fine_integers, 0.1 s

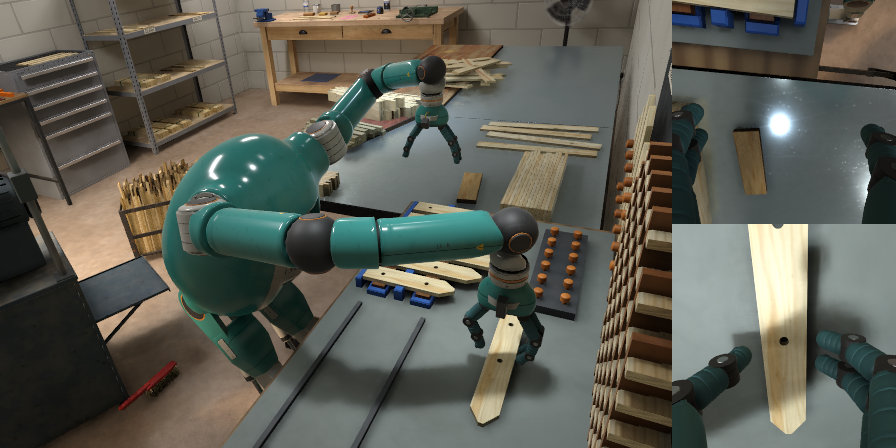R 675 -165 58, 1 0 -100, 100 4 1, 54, tips 0 -36 145, 12 35 147, -12 34 147. L 337 407 144, 0 0 -100, -100 -8 0, 126, tips 0 75 145, 12 -74 147, -12 -74 147. Base. Camera 786 -820 691, -47 73 -50, 86 50 -9
67512,-16457,5808,21719,22644,66,5364,0,-3612,14515,1151,3481,14661,-1152,3442,14654,33658,40655,14445,-23047,21337,5,12610,0,7514,14544,1152,-7405,14655,-1151,-7405,14655,0,0,0

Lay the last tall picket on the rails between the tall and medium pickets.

67531,-16440,5712,21764,22610,51,5379,0,-3637,14518,1151,3541,14665,-1152,3457,14659,33638,40654,14449,-23051,21338,3,12610,0,7514,14544,1151,-7405,14655,-1151,-7405,14655,0,5,1
